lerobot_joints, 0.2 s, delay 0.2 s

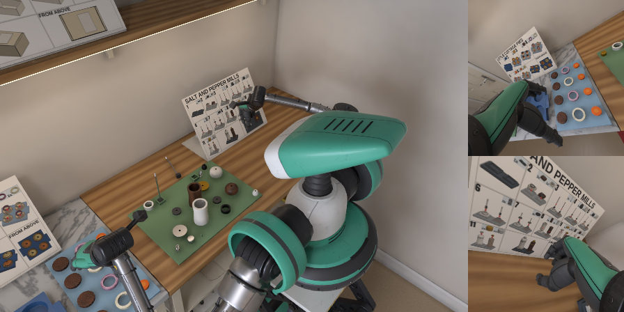R joints 86 61 -73 95 54 -81 59, 590 -344 148, -3 -1 -100, 90 -44 -2, 21, tips 15 21 124, 15 73 125, 7 43 74, -10 40 66, -21 39 60. L joints -4 55 56 126 64 -108 16, 342 480 239, 0 0 -100, -96 -26 0, 96, tips 15 12 123, 21 -106 124, 4 -106 125, -13 -107 122, -28 -104 102. Torso joints 263. Base. Camera -231 600 1037, 52 -55 -65, -73 -69 0
{"right_j1.pos": 85.5, "right_j2.pos": 60.7, "right_j3.pos": -73.0, "right_j4.pos": 94.9, "right_j5.pos": 54.1, "right_j6.pos": -80.5, "right_j7.pos": 59.2, "right_grip.pos": 22, "right_thumb_x.pos": 15.1, "right_thumb_y.pos": 21.5, "right_thumb_z.pos": 124.3, "right_index_x.pos": 14.9, "right_index_y.pos": 72.6, "right_index_z.pos": 125.1, "right_middle_x.pos": 6.7, "right_middle_y.pos": 43.3, "right_middle_z.pos": 73.9, "right_ring_x.pos": -9.7, "right_ring_y.pos": 39.9, "right_ring_z.pos": 65.7, "right_little_x.pos": -21.1, "right_little_y.pos": 38.7, "right_little_z.pos": 59.6, "left_j1.pos": -3.6, "left_j2.pos": 55.4, "left_j3.pos": 55.7, "left_j4.pos": 126.3, "left_j5.pos": 63.7, "left_j6.pos": -107.8, "left_j7.pos": 16.2, "left_grip.pos": 100, "left_thumb_x.pos": 15.1, "left_thumb_y.pos": 12.0, "left_thumb_z.pos": 123.1, "left_index_x.pos": 21.1, "left_index_y.pos": -105.7, "left_index_z.pos": 124.2, "left_middle_x.pos": 4.0, "left_middle_y.pos": -106.2, "left_middle_z.pos": 125.3, "left_ring_x.pos": -12.5, "left_ring_y.pos": -106.9, "left_ring_z.pos": 121.5, "left_little_x.pos": -28.1, "left_little_y.pos": -104.4, "left_little_z.pos": 102.2, "t1.pos": 263.2, "forward.pos": 0.0, "left.pos": 0.0, "turn_left.pos": 0.0}

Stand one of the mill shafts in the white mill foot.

{"right_j1.pos": 85.2, "right_j2.pos": 54.4, "right_j3.pos": -73.8, "right_j4.pos": 93.2, "right_j5.pos": 54.2, "right_j6.pos": -76.7, "right_j7.pos": 46.4, "right_grip.pos": 23, "right_thumb_x.pos": 14.6, "right_thumb_y.pos": 20.8, "right_thumb_z.pos": 124.2, "right_index_x.pos": 14.8, "right_index_y.pos": 72.4, "right_index_z.pos": 125.1, "right_middle_x.pos": 6.6, "right_middle_y.pos": 43.3, "right_middle_z.pos": 74.1, "right_ring_x.pos": -9.7, "right_ring_y.pos": 39.7, "right_ring_z.pos": 65.6, "right_little_x.pos": -20.8, "right_little_y.pos": 38.8, "right_little_z.pos": 59.7, "left_j1.pos": -3.6, "left_j2.pos": 55.4, "left_j3.pos": 55.7, "left_j4.pos": 126.3, "left_j5.pos": 63.7, "left_j6.pos": -107.8, "left_j7.pos": 16.2, "left_grip.pos": 100, "left_thumb_x.pos": 15.0, "left_thumb_y.pos": 12.0, "left_thumb_z.pos": 123.1, "left_index_x.pos": 21.1, "left_index_y.pos": -105.7, "left_index_z.pos": 124.2, "left_middle_x.pos": 4.0, "left_middle_y.pos": -106.2, "left_middle_z.pos": 125.3, "left_ring_x.pos": -12.6, "left_ring_y.pos": -106.9, "left_ring_z.pos": 121.5, "left_little_x.pos": -28.2, "left_little_y.pos": -104.4, "left_little_z.pos": 102.2, "t1.pos": 263.2, "forward.pos": 0.0, "left.pos": 0.0, "turn_left.pos": 0.0}
